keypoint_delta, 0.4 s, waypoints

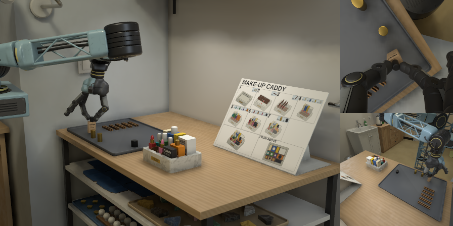R -349 457 1938, -18 98 2, -98 -18 13, 11, tips 0 -19 176, 30 104 172, 0 15 178, -30 107 170. Camera 544, 0 22 97, 100 1 0

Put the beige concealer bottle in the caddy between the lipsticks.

R529450467491498505513502507t500509497i500496502m500487495r500491506
